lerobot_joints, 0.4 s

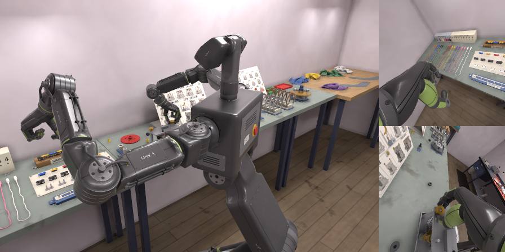R joints 104 34 -120 80 100 -107 172, 479 -303 154, 1 -1 -100, -66 -75 0, 21, tips 15 29 124, 24 66 125, 6 64 125, -10 43 56, -22 42 51. L joints 100 79 -66 105 75 -93 55, 459 434 375, 9 -15 -98, -86 -51 0, 23, tips 17 -20 107, 16 -73 108, 6 -44 74, -10 -40 66, -22 -39 60. Torso joints 447. Base. Camera -314 852 769, 46 -78 -42, -86 -50 -1
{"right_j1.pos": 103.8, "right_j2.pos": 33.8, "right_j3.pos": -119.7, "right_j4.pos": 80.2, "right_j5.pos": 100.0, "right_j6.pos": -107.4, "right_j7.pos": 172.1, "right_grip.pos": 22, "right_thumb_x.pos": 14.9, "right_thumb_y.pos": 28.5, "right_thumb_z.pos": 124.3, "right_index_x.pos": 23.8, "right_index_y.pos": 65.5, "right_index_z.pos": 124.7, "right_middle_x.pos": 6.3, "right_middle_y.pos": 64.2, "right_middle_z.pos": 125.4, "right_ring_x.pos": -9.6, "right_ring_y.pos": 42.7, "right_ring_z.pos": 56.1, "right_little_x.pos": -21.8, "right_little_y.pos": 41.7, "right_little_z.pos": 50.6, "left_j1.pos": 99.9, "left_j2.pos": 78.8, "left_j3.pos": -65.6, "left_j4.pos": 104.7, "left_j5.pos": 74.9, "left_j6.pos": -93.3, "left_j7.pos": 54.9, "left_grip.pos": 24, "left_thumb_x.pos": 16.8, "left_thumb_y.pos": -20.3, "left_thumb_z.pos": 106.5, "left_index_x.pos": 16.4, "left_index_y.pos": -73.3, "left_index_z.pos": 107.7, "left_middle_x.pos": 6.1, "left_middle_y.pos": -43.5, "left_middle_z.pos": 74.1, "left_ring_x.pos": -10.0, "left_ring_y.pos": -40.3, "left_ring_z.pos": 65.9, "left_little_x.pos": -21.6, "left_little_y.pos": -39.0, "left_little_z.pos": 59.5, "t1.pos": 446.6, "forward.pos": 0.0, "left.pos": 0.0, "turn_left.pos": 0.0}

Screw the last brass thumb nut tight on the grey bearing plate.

{"right_j1.pos": 104.0, "right_j2.pos": 33.9, "right_j3.pos": -119.7, "right_j4.pos": 80.1, "right_j5.pos": 100.2, "right_j6.pos": -107.3, "right_j7.pos": 171.8, "right_grip.pos": 40, "right_thumb_x.pos": 14.6, "right_thumb_y.pos": 19.7, "right_thumb_z.pos": 124.5, "right_index_x.pos": 24.4, "right_index_y.pos": 72.5, "right_index_z.pos": 125.2, "right_middle_x.pos": 6.3, "right_middle_y.pos": 74.0, "right_middle_z.pos": 125.4, "right_ring_x.pos": -9.5, "right_ring_y.pos": 40.7, "right_ring_z.pos": 60.2, "right_little_x.pos": -21.8, "right_little_y.pos": 40.7, "right_little_z.pos": 54.1, "left_j1.pos": 99.8, "left_j2.pos": 78.8, "left_j3.pos": -65.6, "left_j4.pos": 104.6, "left_j5.pos": 74.8, "left_j6.pos": -93.3, "left_j7.pos": 54.8, "left_grip.pos": 24, "left_thumb_x.pos": 16.9, "left_thumb_y.pos": -20.3, "left_thumb_z.pos": 106.5, "left_index_x.pos": 16.6, "left_index_y.pos": -73.7, "left_index_z.pos": 107.6, "left_middle_x.pos": 6.1, "left_middle_y.pos": -43.5, "left_middle_z.pos": 74.2, "left_ring_x.pos": -10.0, "left_ring_y.pos": -40.2, "left_ring_z.pos": 66.0, "left_little_x.pos": -21.0, "left_little_y.pos": -39.1, "left_little_z.pos": 59.0, "t1.pos": 446.6, "forward.pos": -0.1, "left.pos": 0.0, "turn_left.pos": 0.0}
